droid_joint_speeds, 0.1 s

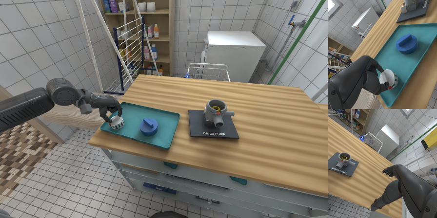R joints 8 129 35 109 117 -73 38, 412 -288 352, 0 0 -100, 100 0 0, 96, tips 15 -12 123, 21 106 124, 4 106 125, -13 107 122, -28 104 102. L joints 92 89 -84 118 89 -53 2, 436 365 59, 0 0 -100, -89 45 0, 19, tips 15 -21 124, 15 -67 125, 6 -44 71, -10 -40 62, -21 -39 56. Torso joints 199. Base. Head 17 36. Camera 145 26 467, 68 23 -69, 29 -96 -4

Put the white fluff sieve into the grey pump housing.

[0.00, 0.00, 0.00, 0.00, 0.00, 0.00, 0.00, 0.00, 0.000, 0.000, 0.000, 0.000, 0.000, 0.000, 0.000, 0.000, 0.000, 0.000, 0.000, 0.000, 0.000, 0.000, 0.000, 0.31, -0.21, 0.41, -0.04, 0.17, -0.69, 0.35, 0.95, 0.000, 0.000, 0.000, 0.000, 0.000, 0.000, 0.000, 0.000, 0.000, 0.000, 0.000, 0.000, -0.005, 0.007, -0.009, 0.000, 0.000, 0.000, 0.00, 0.00, 0.00]
